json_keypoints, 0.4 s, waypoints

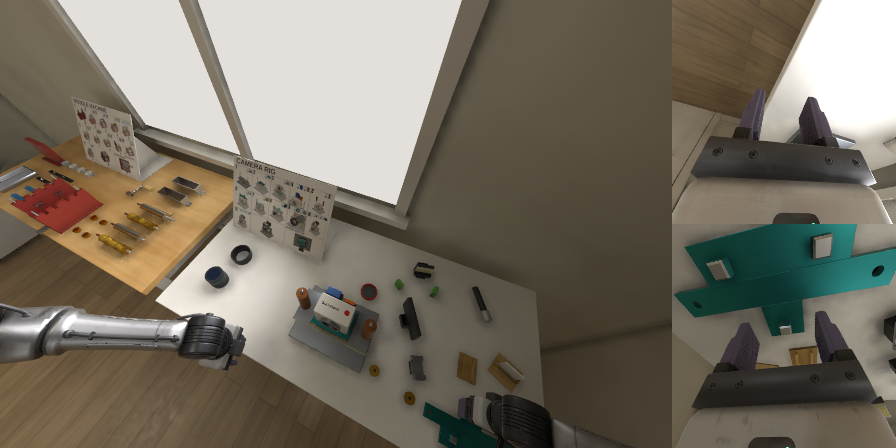R 240 -349 42, 0 0 -100, 27 96 0, 70. L 280 299 89, 0 0 -100, 100 -1 0, 44. Base. Camera 233 12 778, 59 9 -80, 16 -99 0
{"right": {"points": [240.5, -348.8, 162.0, 228.3, -392.1, 42.1, 252.6, -305.5, 42.0]}, "left": {"points": [280.1, 299.5, 208.9, 312.6, 298.7, 89.0, 248.2, 299.3, 88.9]}, "base": [0.0, 0.0, 0.000]}

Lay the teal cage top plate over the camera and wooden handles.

{"right": {"points": [241.2, -348.7, 134.3, 229.1, -391.9, 14.2, 253.4, -305.2, 14.4]}, "left": {"points": [279.9, 299.6, 209.0, 312.4, 298.9, 89.1, 248.0, 299.5, 89.0]}, "base": [-0.4, 0.2, 0.000]}
